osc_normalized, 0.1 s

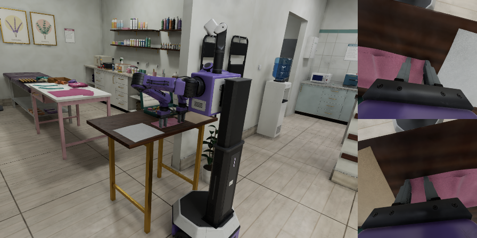R 380 -67 14, 0 0 -100, 0 100 0, 34. L 385 131 14, 0 0 -100, 0 100 0, 34. Base. Camera -735 1213 579, 63 -71 -31, -73 -68 7

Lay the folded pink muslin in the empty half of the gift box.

[-0.001, -0.007, 0.000, 0.000, 0.000, 0.000, 0.20, 0.001, 0.011, 0.000, 0.000, 0.000, 0.000, 0.20, 0.000, 0.000, 0.000]
